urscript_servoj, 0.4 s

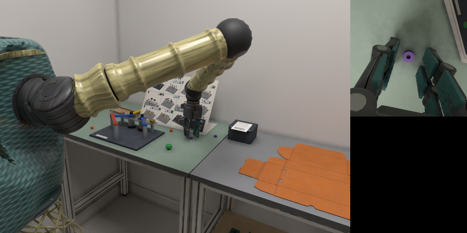R joints 126 50 31 106 -73 -57 -4, 709 -375 32, -1 0 -100, 68 -73 0, 36. Torso joints 566. Base. Camera -446 -786 563, 86 37 -34, 41 -91 3
servoj([2.2027, 0.8664, 0.5443, 1.8477, -1.2747, -1.0009, -0.0653])
rq_move(172)
set_torso([0.566])
set_base([0.000, 0.000, 0.0000])

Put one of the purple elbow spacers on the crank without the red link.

servoj([2.1868, 0.8606, 0.5390, 1.8439, -1.2820, -0.9819, -0.0619])
set_base([0.000, 0.000, -0.0001])
